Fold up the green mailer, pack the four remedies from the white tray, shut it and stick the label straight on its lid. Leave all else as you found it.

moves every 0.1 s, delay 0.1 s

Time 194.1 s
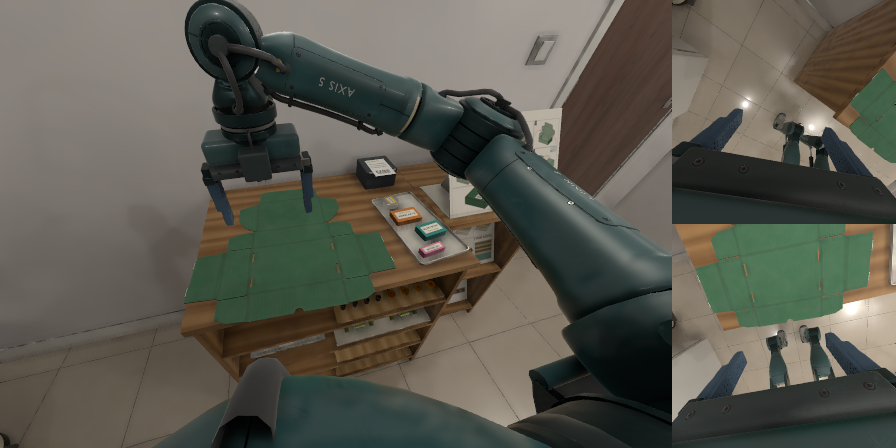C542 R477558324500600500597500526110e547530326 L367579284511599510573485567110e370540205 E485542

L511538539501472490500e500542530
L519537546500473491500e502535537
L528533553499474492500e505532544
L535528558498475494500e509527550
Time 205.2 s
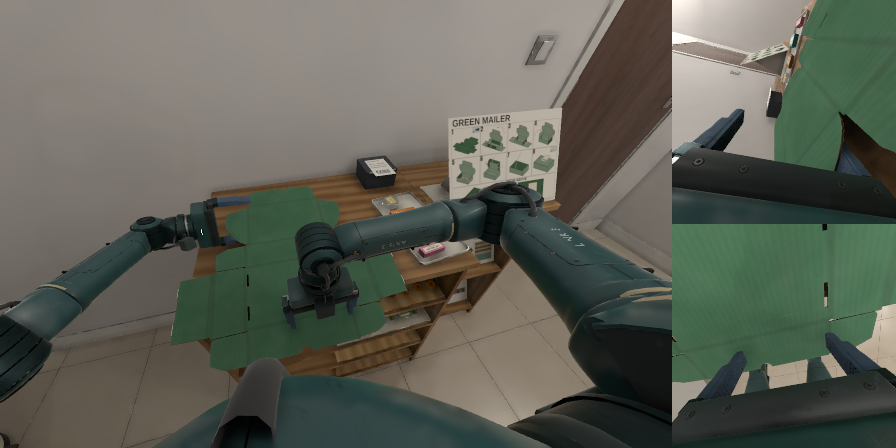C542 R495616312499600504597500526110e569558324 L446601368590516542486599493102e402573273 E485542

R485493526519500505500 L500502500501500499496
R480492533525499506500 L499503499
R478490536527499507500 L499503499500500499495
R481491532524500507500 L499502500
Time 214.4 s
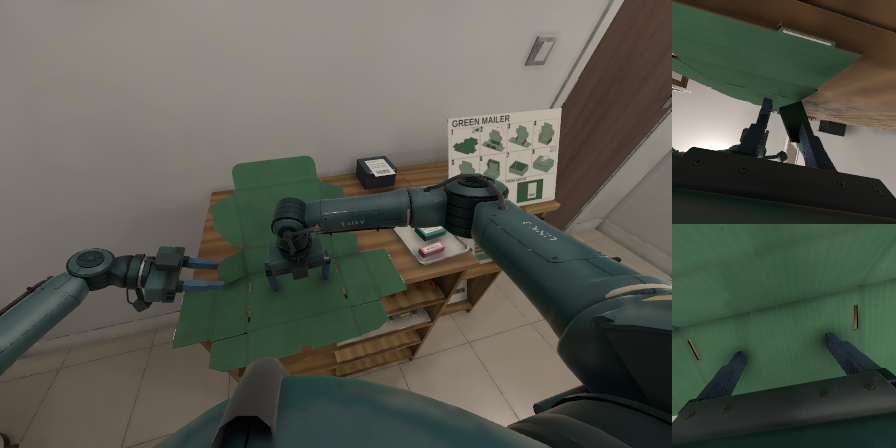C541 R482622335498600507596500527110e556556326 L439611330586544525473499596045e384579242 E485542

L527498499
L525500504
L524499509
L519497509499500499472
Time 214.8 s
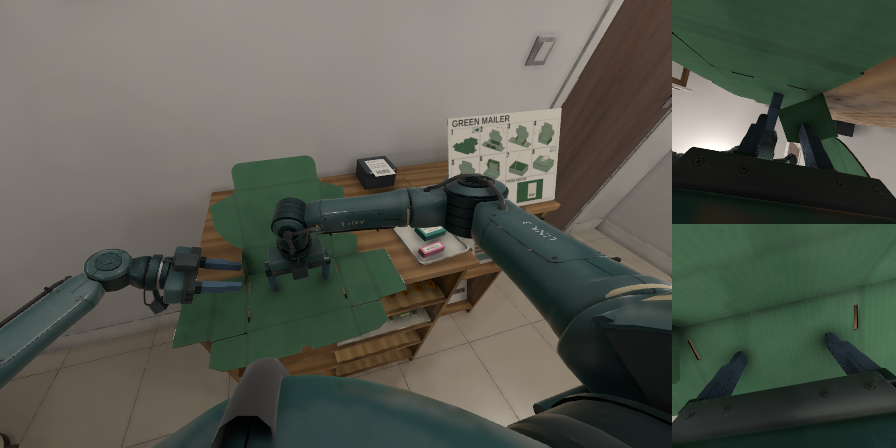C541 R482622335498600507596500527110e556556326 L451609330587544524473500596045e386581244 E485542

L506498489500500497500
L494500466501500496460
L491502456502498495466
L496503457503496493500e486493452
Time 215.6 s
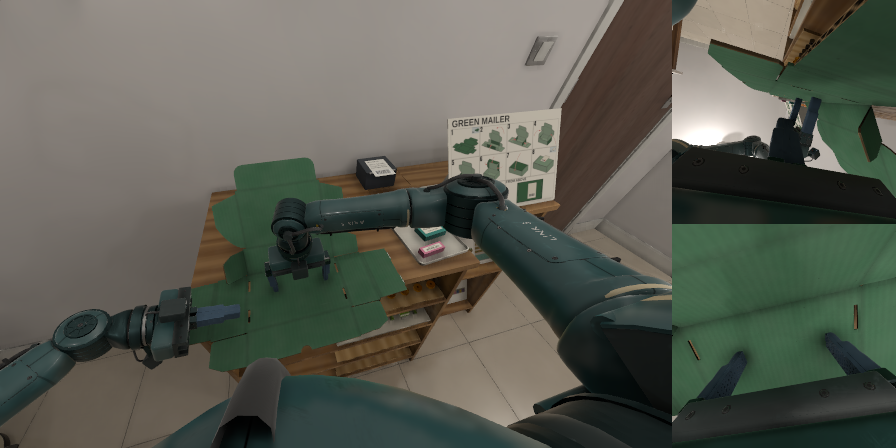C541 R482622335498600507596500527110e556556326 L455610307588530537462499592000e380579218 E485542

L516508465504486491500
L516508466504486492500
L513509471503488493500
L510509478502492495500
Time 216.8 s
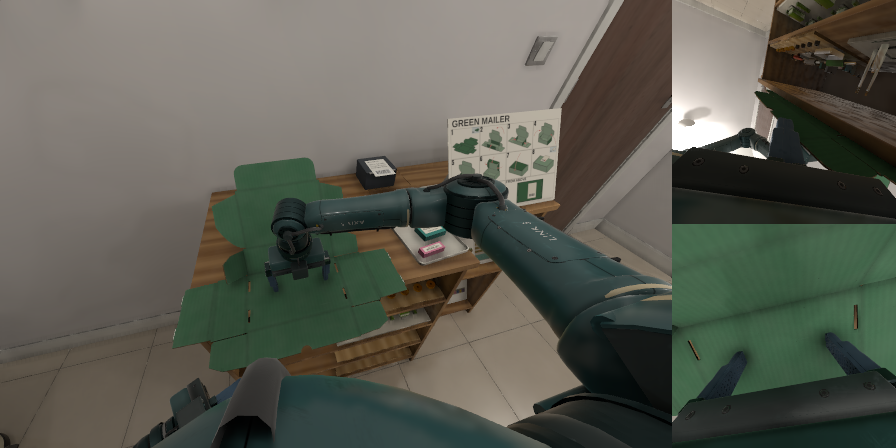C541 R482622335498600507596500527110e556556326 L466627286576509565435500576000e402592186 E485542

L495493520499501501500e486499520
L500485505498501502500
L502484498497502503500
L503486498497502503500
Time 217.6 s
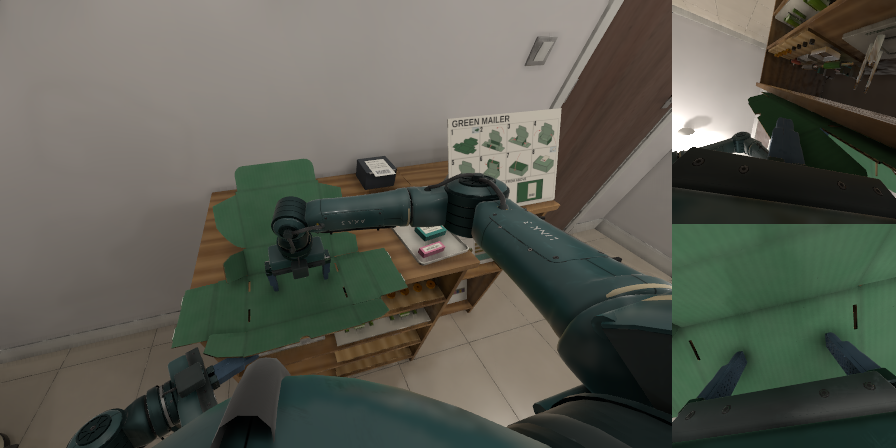C541 R482621335498600507596500527110e557556326 L464619294577519560438500579000e387584199 E485542

L497486515496509507500
L496487517495510507500
L497487518496510507500
L498487520497510507500
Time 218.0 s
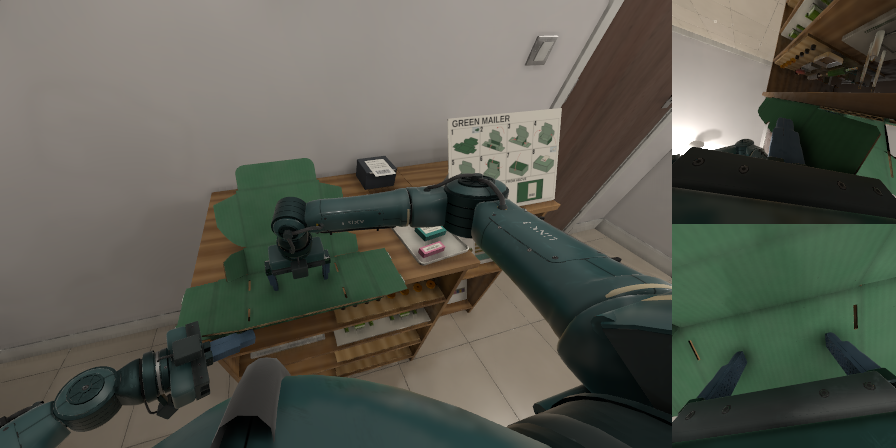C541 R482622336498600508597500526110e556556325 L463613300582534546451501587000e376572217 E485542

L499491517498508506500
L499495514499506505500
L499498513499506504500
L498500515499507504500
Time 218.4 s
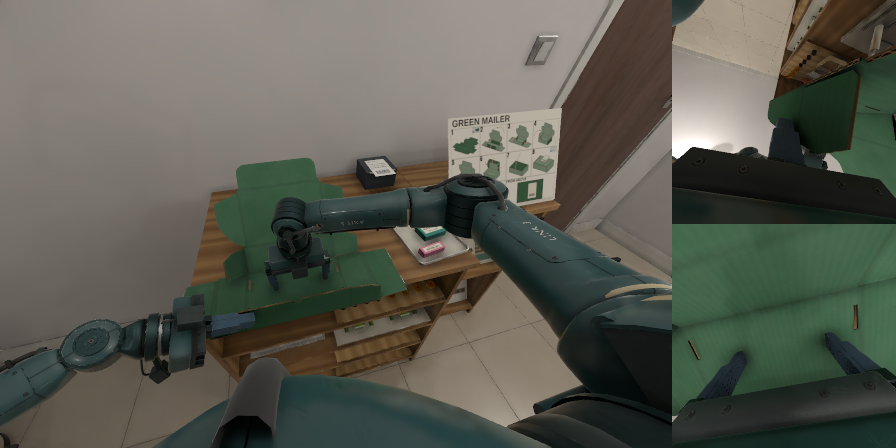C541 R482622336498600508597500526110e556556326 L462610306583543535461500592000e376571226 E485542

L497505517499508505500
L497508516499508505500
L500503505500501500500
L503495493502492495500
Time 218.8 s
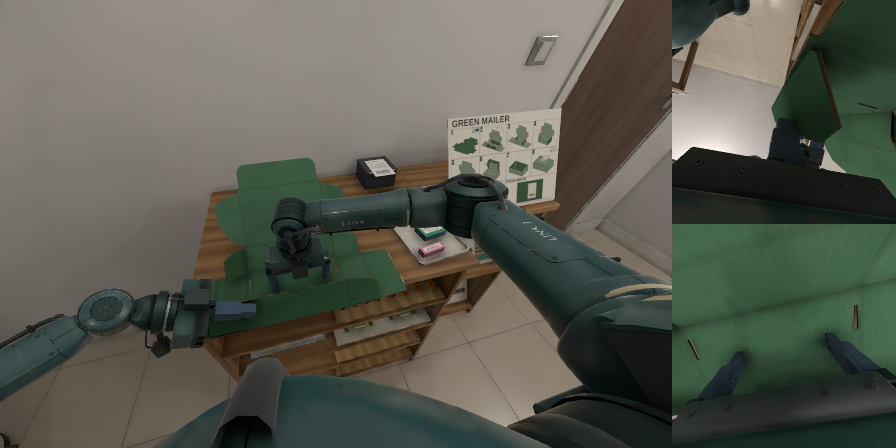C541 R482622336498600508597500526110e556556326 L461612311584549525471500596000e378573233 E485542

L503496487503489494500
L501502488502490494500
L500507488502491495500
L497508487502493496500
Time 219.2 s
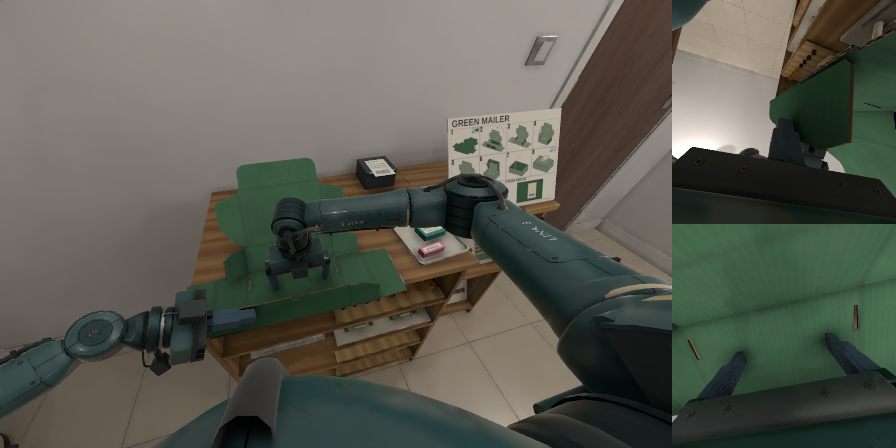C541 R481622336498600508597500526110e556556326 L462611305583540538459500591000e376572222 E485542

L483508485500501499500
L467507484499509503500
L459506484499514504500
L460504487498514504500
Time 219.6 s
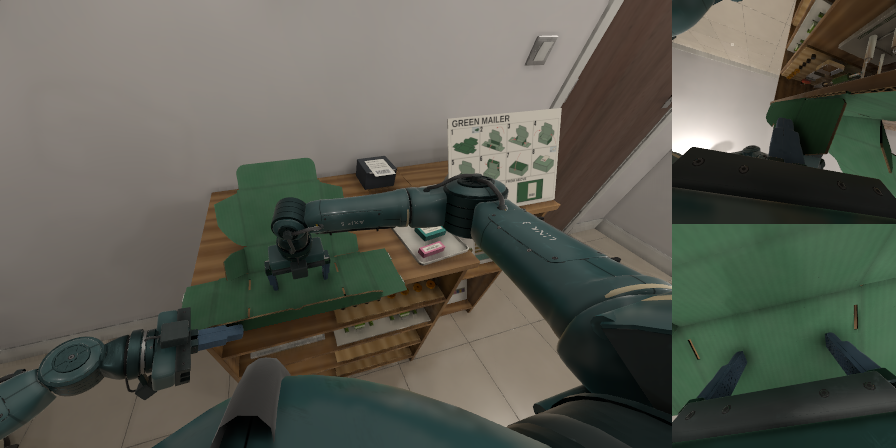C541 R482622336498600508597500526110e556556326 L455613299584540536461499592000e375569216 E485542

L475500501498509503500
L491496517
L503495525500501500500
L509496527
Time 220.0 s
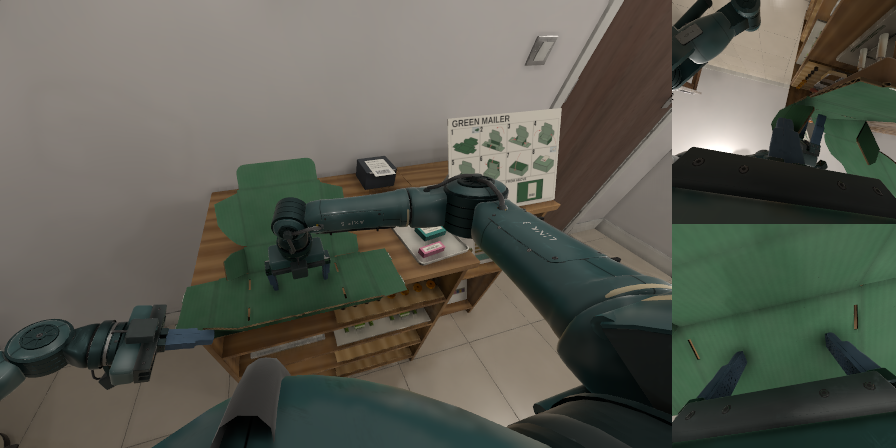C541 R482622336498600508597500526110e556556326 L444613299587544524473500596000e374567217 E485542

L515497527
L519498525
L520499522
L521499519e507507522
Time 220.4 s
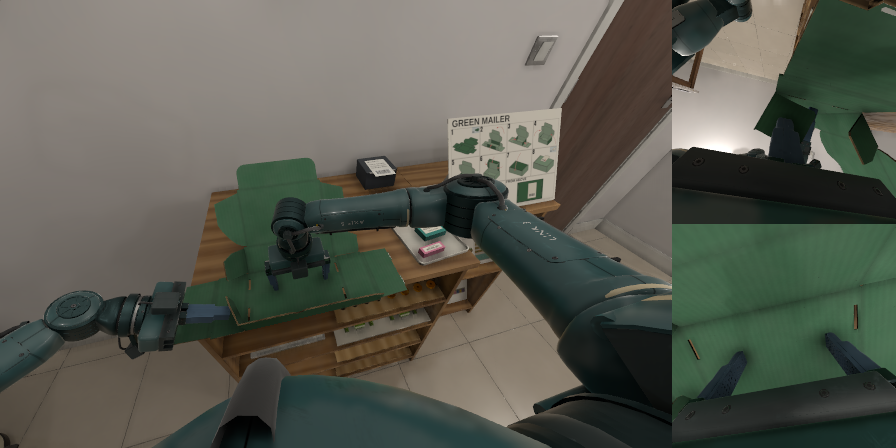C541 R482622336498600508597500526110e556556325 L450612310587544524473500596000e377574227 E485542

L521500509
L520500501
L513500498
hold
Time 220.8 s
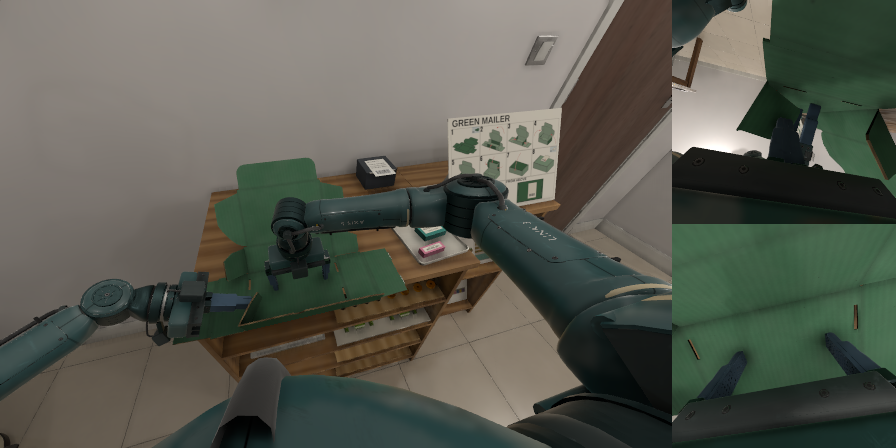C541 R482622336498600508597500526110e556556325 L458611314587544524473500596000e380576233 E485542

hold
hold
L482502500
L464504499500501500514
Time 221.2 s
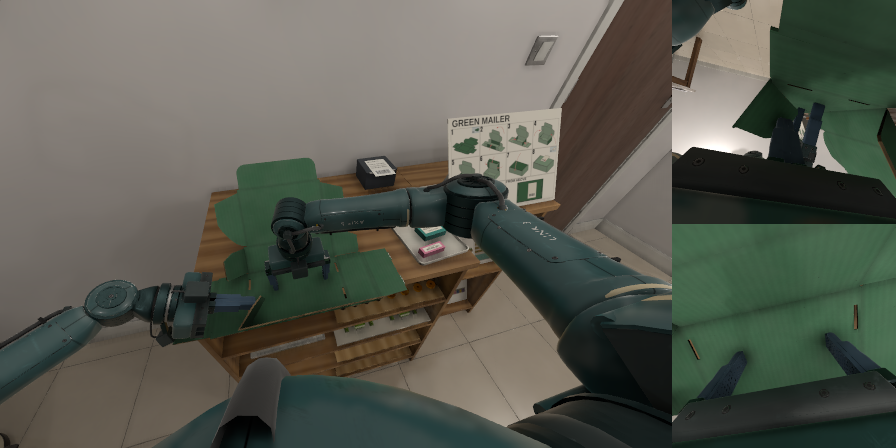C541 R482622336498600508597500526110e556556326 L460611314587544524473500596000e380576233 E485542

L461504497500501500506
L469502495500501499513
L477500490500500498500
L483499484501500496533
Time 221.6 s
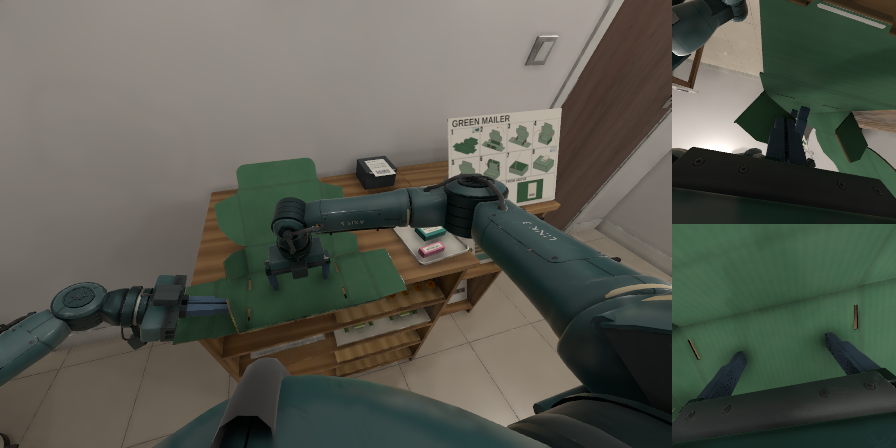C541 R482622336498600508597500526110e556556325 L445612312587543523474500597002e377574228 E485542

L485497474502500494500
L484497466502500492531
L486501465502497491500
L489507468502495491529
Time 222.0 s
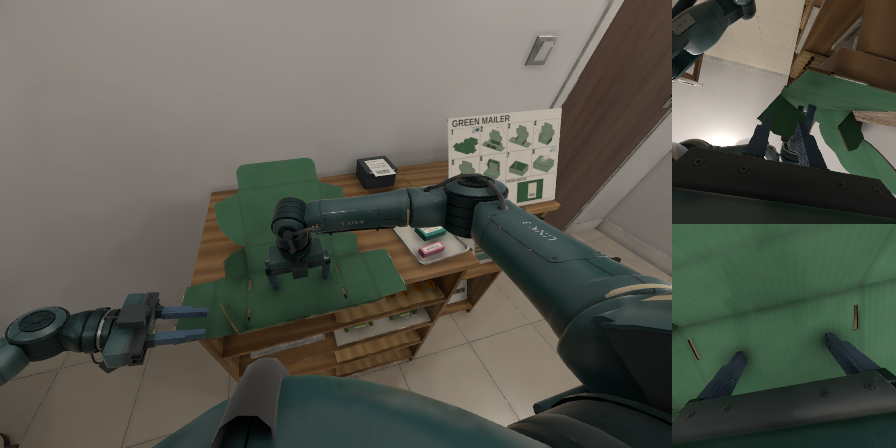C541 R482622336498600508597500526110e556556325 L438611301590535525474500597038e375569217 E485542

L491513469503493491500
L493517471503491491525e504498472
L496520476502493493500e508508476
L499522484501497496527e511517484
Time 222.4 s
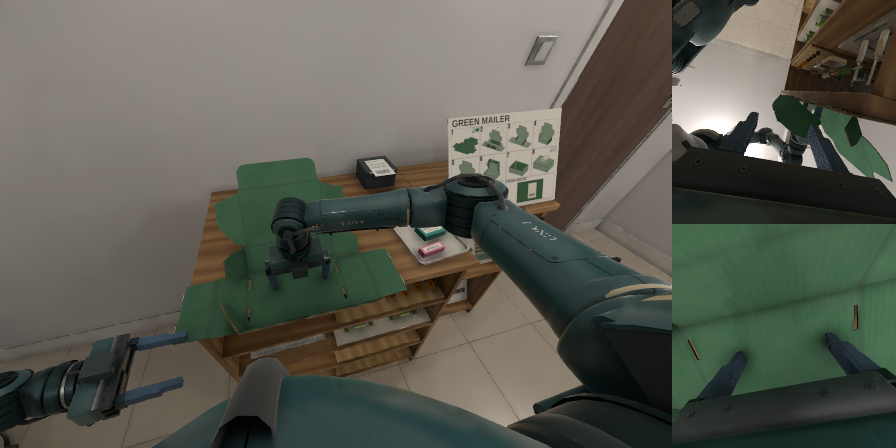C541 R482622336498600508597500526110e556556325 L434615287591521535464499593074e375564204 E485542

L501526491501499498500e514525490
L502529495500500499517e517530493
L502522499e514524496
L501512504500500500504e509516500
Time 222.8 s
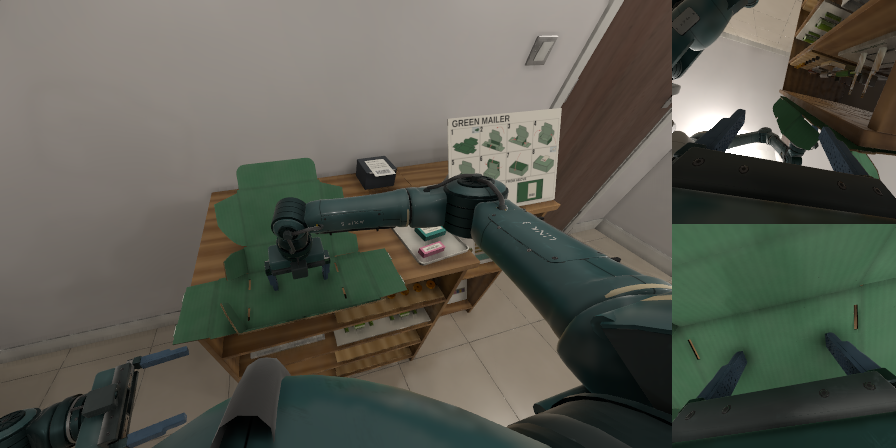C541 R482622336498600508597500526110e556556325 L434626282591517538461500592106e381574199 E485542

L498506512e508515504
L495501518499500501500e507514508
L494487514498501504500e497497505
L495473506497502507500e485476501
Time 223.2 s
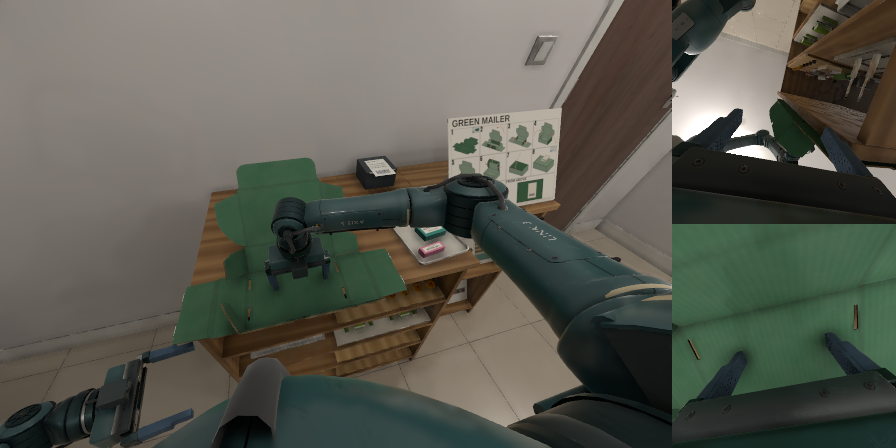C541 R482622336498600508597500526110e556556325 L433629286591517538461500592110e384581201 E485542

L498467503496504511500
L502466505495505514500
L507468509497506515500
L511470511498507514500
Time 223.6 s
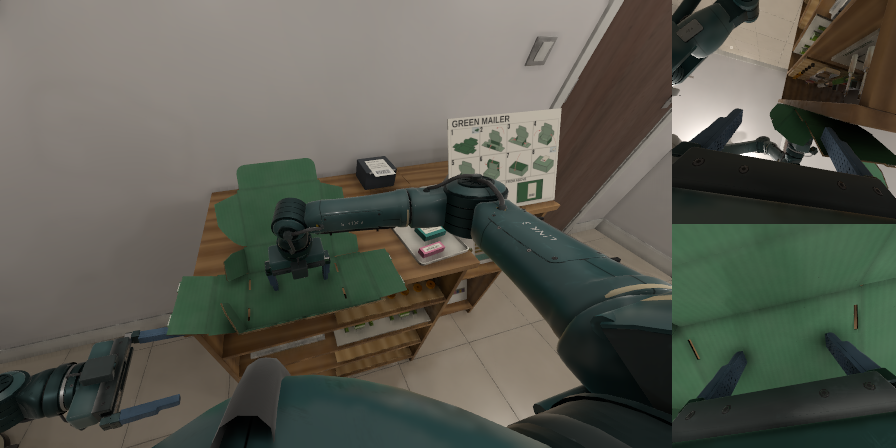C541 R482622336498600508597500526110e556556326 L432617289588534532466500594110e377568202 E485542

L515473513499506513500
L520476515501504512500
L525480517502501511500
L528484518502500511500
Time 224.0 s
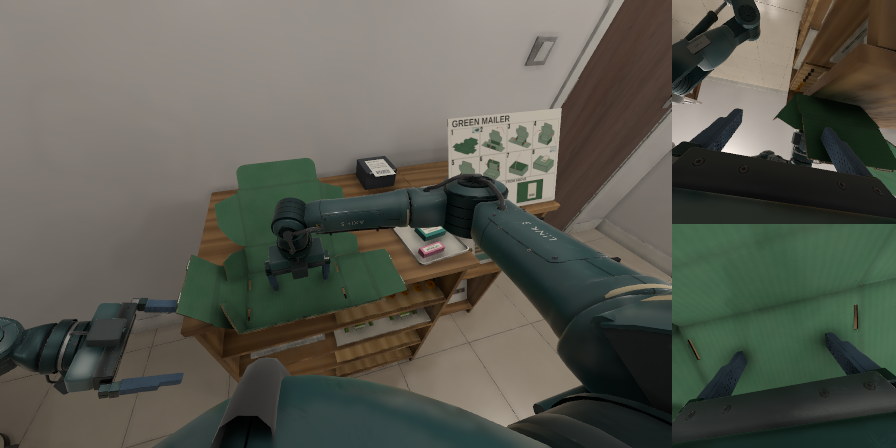C541 R482622336498600508597500526110e556556325 L440604295581553525474494596110e373564211 E485542

L530489520503500510500
L527494519503499508500
L508500509502499504500
L486505498501500500500
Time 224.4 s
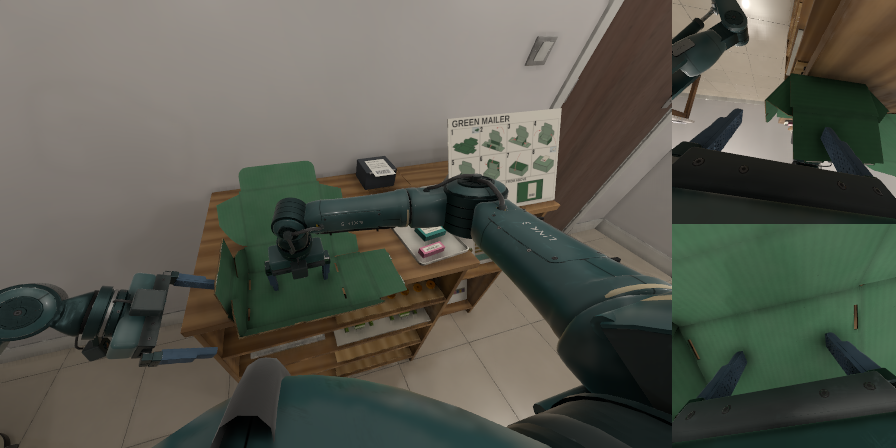C541 R482622336498600508597500526110e556556325 L450600302573563528475487596110e375570221 E485542

L475507492501500498500
L475508492501500497500
L477512493501501496500
L479516493501501495500
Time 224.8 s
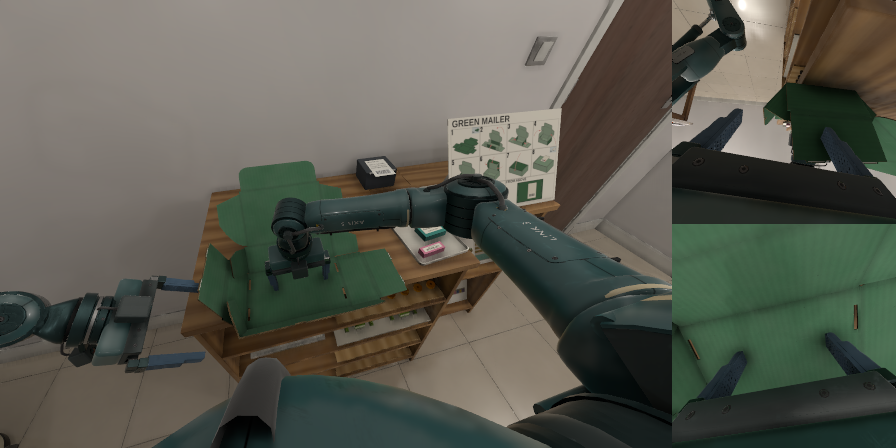C541 R482622336498600508597500526110e556556325 L441602299574560529474486596110e373564213 E485542

L480518494501501495500
R504506499498501500500 L481517495501500495500
R513490502495509500500 L488511497501500497500
R523474505493518500496
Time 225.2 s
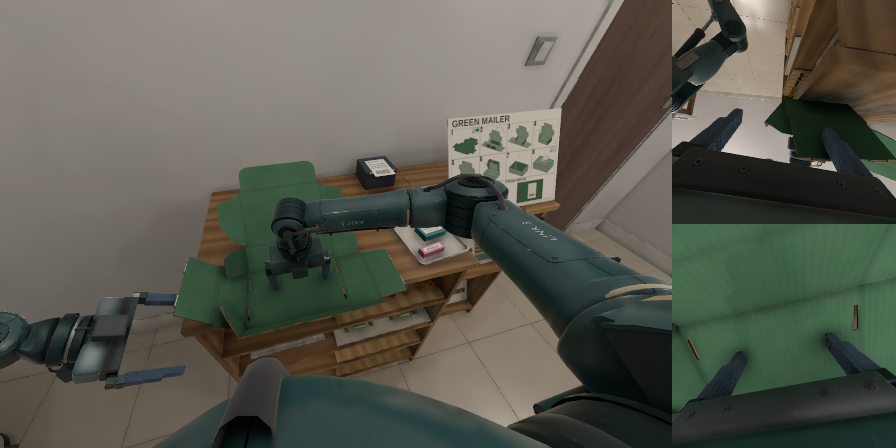C542 R483622335499600506597500524110e558556325 L433609296579554529474486596110e374563208 E485542

R523468507492520502500 L500500500
R521477506491520504492
R520485507489521507500
R522489507488522510492
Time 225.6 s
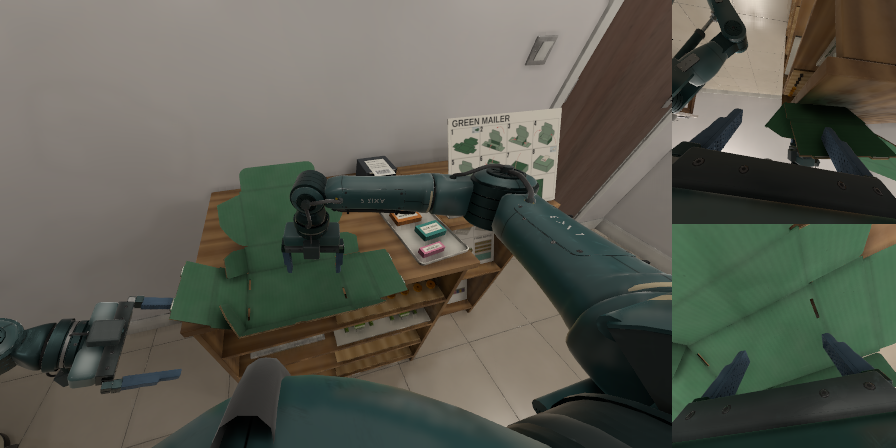C542 R491611338496600497600504498098e567553325 L433610296579554529474486596110e374563208 E485542

R523491507488523511500
R522491508488523510492
R522491508487524510500
R522490509487524511493
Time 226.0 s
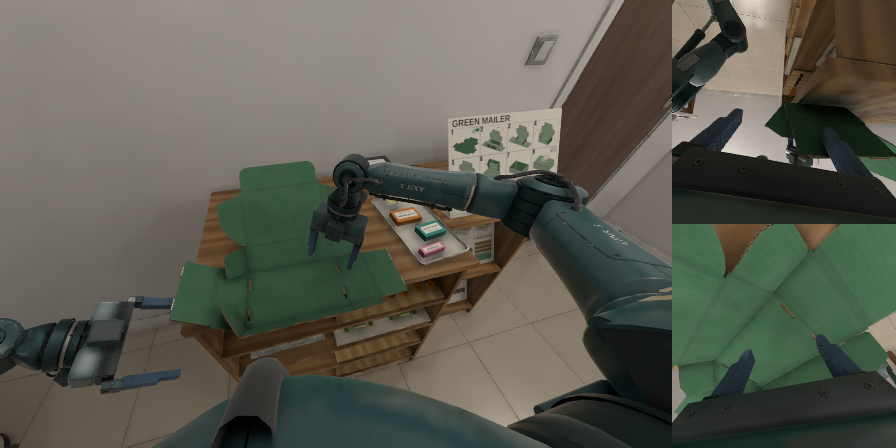C542 R502606342475595483590516459082e586555320 L433610296579554529474486596110e374563208 E485542

R522490509488523511500
R522490509488523510492
R522490509487523510500
R522490510488523511493
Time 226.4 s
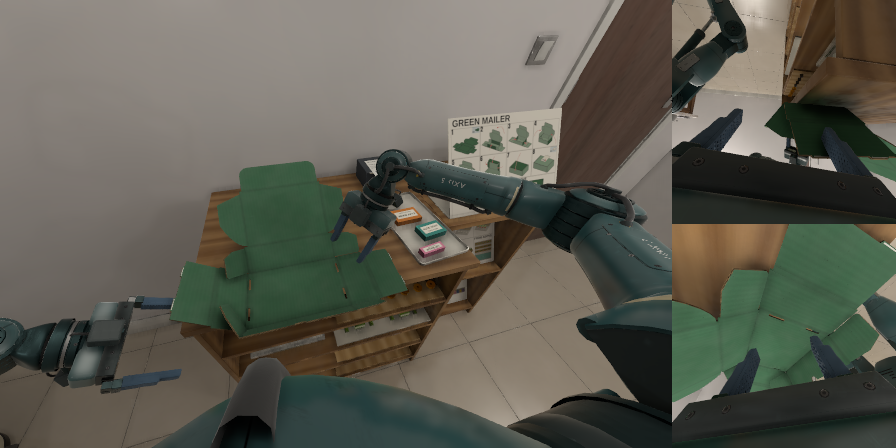C542 R512602345454586478567518427067e599556312 L433610296579554529474486596110e374563208 E485542

R520491511488522510500
R517492510489519509500
R510496507491513507500
R504499504493507505500
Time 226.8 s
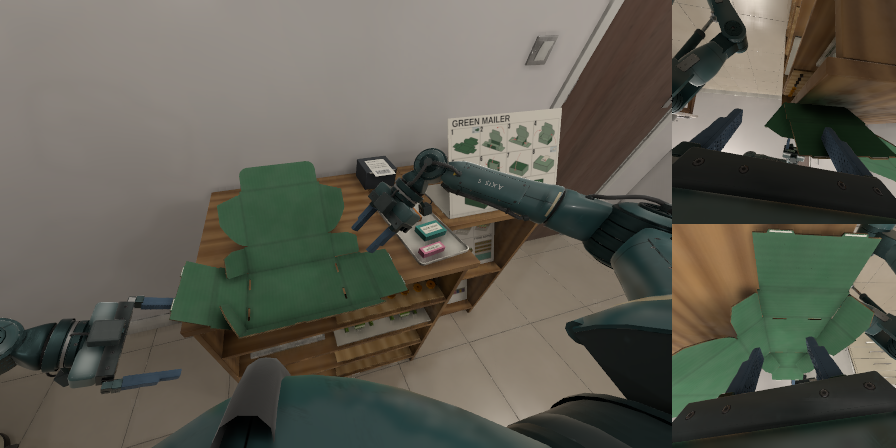C542 R520598350436574482539511409060e607556306 L433610296579554529474486596110e374563208 E485542

R499500505491507506500
R498501507488508509497
R497502509483510512500
R496502511480512514500
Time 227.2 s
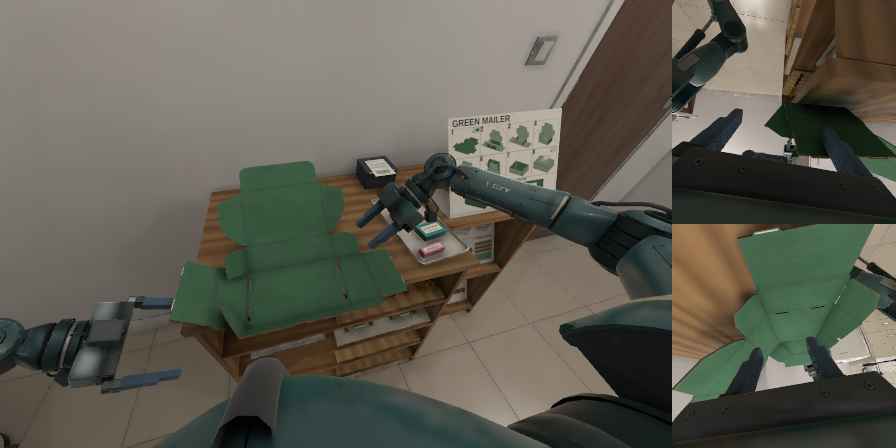C542 R520598352426563479528500404057e606560305 L433610296579554529474486596110e374563208 E485542

R495502512480513514500
R496502513480513514496
R496501513479513515500
R497501514479513515500
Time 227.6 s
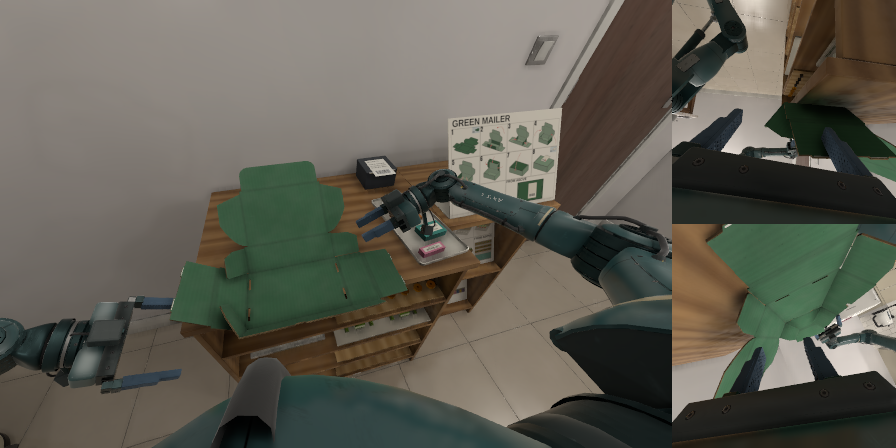C542 R518599358410539479512474404053e603567305 L433610296579554529474486596110e374563208 E485542

R497501514479513514500
R497501514480512514500
R498501514481512514500
R496502515483511513497
